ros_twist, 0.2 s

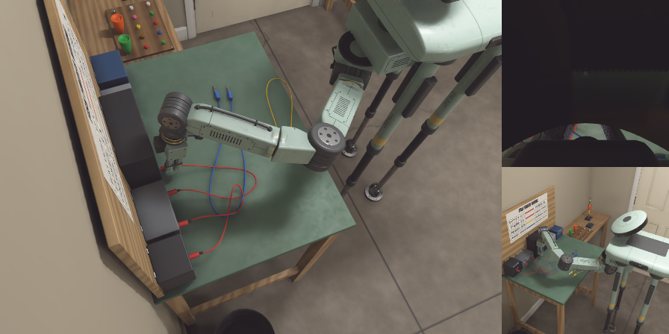R 821 78 59, 16 0 -99, 0 -100 0, 13. Base. Camera 858 616 1105, -21 -39 -90, -93 37 6

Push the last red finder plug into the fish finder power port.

twist: {linear: {x: 0.011, y: -0.001, z: 0.002}, angular: {x: 0.00, y: 0.00, z: 0.00}}
gripper: {position: 0.000}
cmd_vel: {linear: {x: 0.000, y: 0.000}, angular: {z: 0.00}}
